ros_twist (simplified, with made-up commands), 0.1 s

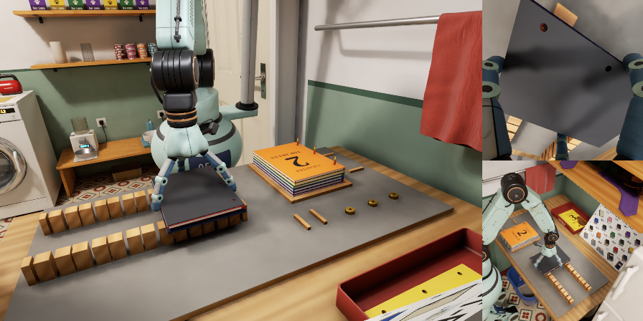R 329 -133 59, -1 0 -100, 100 0 -1, 142, tips 0 -89 142, 81 45 140, -81 45 140. Base. Camera 884 -243 363, -84 36 -40, 41 91 -4

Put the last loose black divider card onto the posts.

twist: {linear: {x: 0.002, y: 0.000, z: 0.016}, angular: {x: 0.00, y: 0.00, z: 0.00}}
gripper: {position: 0.142}
thumb: {thumb_x: 0.000, thumb_y: 0.000, thumb_z: 0.000}
index: {index_x: 0.000, index_y: 0.000, index_z: 0.000}
middle: {middle_x: 0.000, middle_y: 0.000, middle_z: 0.000}
cmd_vel: {linear: {x: 0.000, y: 0.000}, angular: {z: 0.00}}
